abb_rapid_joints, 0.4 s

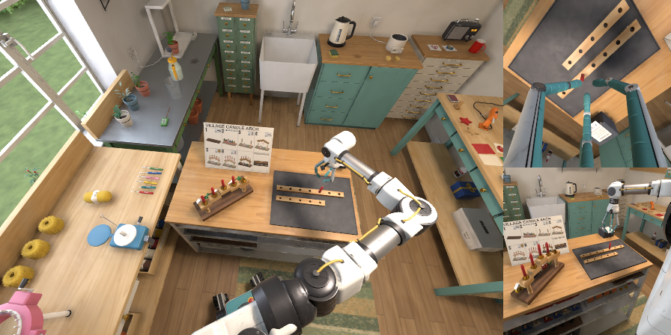R joints 68 88 -76 98 88 -81 24, 436 -621 195, 1 0 -100, 97 -25 0, 25, tips 0 -19 199, 16 10 200, -17 10 200. Torso joints 476. Base. Camera 52 -28 1173, 51 -23 -83, -40 -91 0
MoveAbsJ [67.7,88.5,-76.0,98.1,88.4,-81.0,24.0], vmax, fine, tool0;
g_MoveTo 25.4;
Set_thumb [0.0,-18.8,199.2];
Set_index [16.4,9.9,199.8];
Set_middle [-16.8,9.6,199.8];
Set_torso [476.1];
Set_base [0.0,0.0,0.0];

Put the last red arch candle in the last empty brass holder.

MoveAbsJ [61.1,86.5,-79.6,92.2,87.2,-71.0,20.4], vmax, fine, tool0;
g_MoveTo 25.5;
Set_thumb [0.0,-18.9,199.2];
Set_index [16.4,10.0,199.8];
Set_middle [-17.0,10.2,199.9];
Set_base [0.1,0.1,0.0];
